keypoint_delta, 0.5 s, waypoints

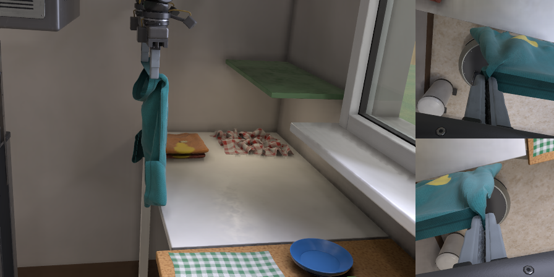R -116 248 1199, 0 100 0, 22 0 -98, 5. L -166 246 1412, 0 100 0, 22 0 -98, 3. Base. Camera 1386, 3 32 95, 100 -8 0

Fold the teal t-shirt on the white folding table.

R500575501501499495499499504 L500575501502500496500500505 B500500500
